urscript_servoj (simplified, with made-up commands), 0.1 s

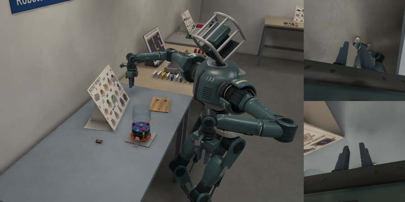R joints 120 101 -119 96 -95 91 41, 313 -573 953, -1 1 -100, -70 -72 0, 24. L joints 120 83 -113 119 -84 94 53, 357 380 1023, 0 0 -100, 30 -95 0, 27. Torso joints 414. Base. Camera 989 1132 1819, -39 -79 -48, -90 43 4
right: servoj([2.0899, 1.7694, -2.0770, 1.6828, -1.6607, 1.5948, 0.7120])
right: rq_move(199)
left: servoj([2.0899, 1.4546, -1.9793, 2.0735, -1.4675, 1.6389, 0.9192])
left: rq_move(193)
set_torso([0.414])
set_base([0.000, 0.000, 0.0000])

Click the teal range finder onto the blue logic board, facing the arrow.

right: servoj([2.0880, 1.6983, -2.1114, 1.4641, -1.6357, 1.5483, 0.5409])
left: servoj([2.0882, 1.4525, -1.9807, 2.0716, -1.4685, 1.6368, 0.9189])
set_base([0.000, 0.000, -0.0001])
